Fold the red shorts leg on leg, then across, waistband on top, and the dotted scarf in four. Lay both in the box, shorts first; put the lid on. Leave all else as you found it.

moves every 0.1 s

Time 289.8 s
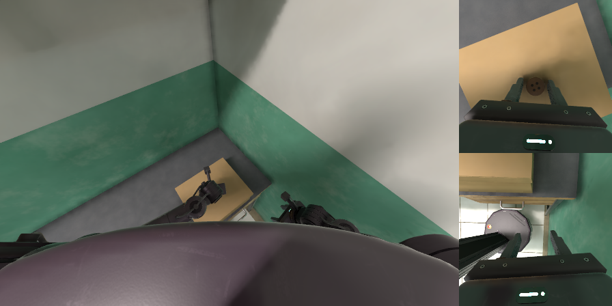C558 R556680281476594524572500570061e569606187 L483686310493593535598500518057e415617239 E500558

hold
hold
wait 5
L499499499
L499496499
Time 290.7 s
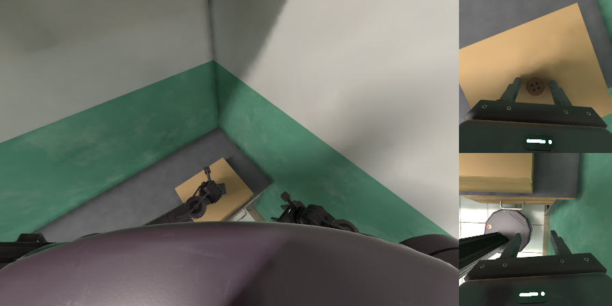C558 R556680281476594524572500570061e569606187 L483686310493593535598500518062e415617239 E500558

L500492498
L501487497
L501484496
L501481495
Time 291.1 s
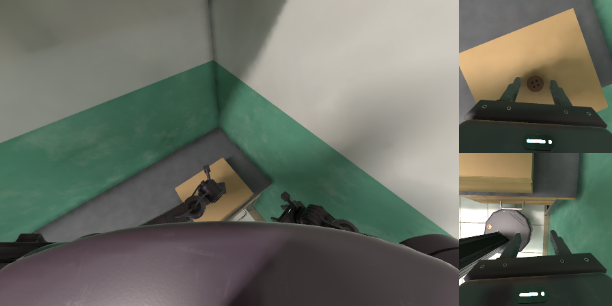C558 R556680281476594524572500570061e569606187 L483681309493593535598500518062e413616240 E500558

L500480494
L500481493
L501483493
L501486492
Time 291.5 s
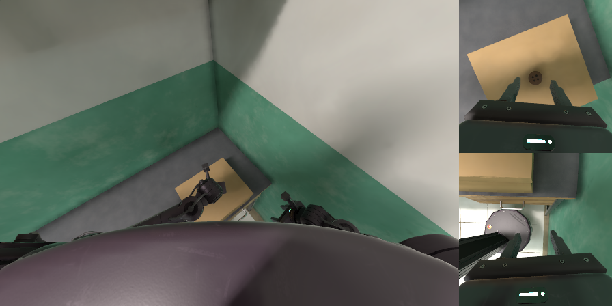C558 R556680281476594524572500570061e569606187 L483673307493593535598500518062e410615242 E500558

L500488490500501500503
L498489488501502500500
L497489485500502500504
L496489483500502500500
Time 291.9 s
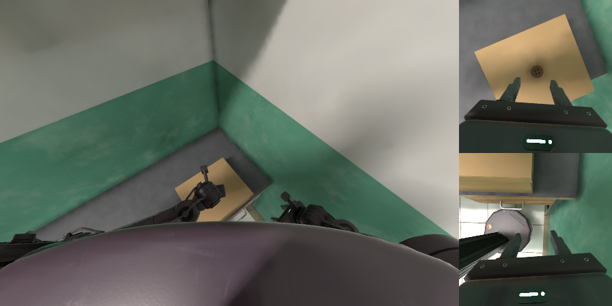C558 R556680281476594524572500570061e569606187 L483667302494593535599500516062e406612243 E500558

L495490480
L494491478500502500500
L493491476500502500500
L493492474500502500500
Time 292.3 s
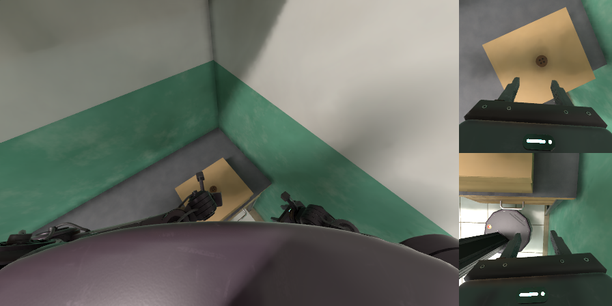C558 R556680281476594524572500570061e569606187 L481664294495593536599500513066e398605247 E500558

L492492472500502500503
L491492470
L491493471500501500500
L495497481
